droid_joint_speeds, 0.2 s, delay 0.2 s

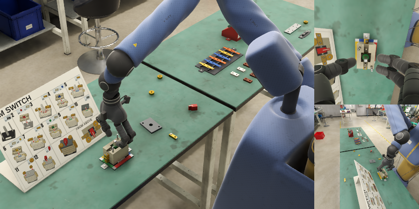R joints 128 -1 -116 107 -54 30 16, 601 195 100, -1 -1 -100, -100 -6 1, 47, tips 0 -36 163, 15 33 162, -15 33 162. Torso joints 558. Base. Camera -404 939 1236, 57 -54 -62, -69 -72 0

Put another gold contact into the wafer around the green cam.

[-0.04, 0.38, 0.09, 0.33, -0.17, -0.12, 1.45, 0.83, 0.000, 0.017, 0.003, 0.000, -0.015, 0.000, 0.000, -0.015, 0.000, 0.001, 0.000, 0.000, 0.00]
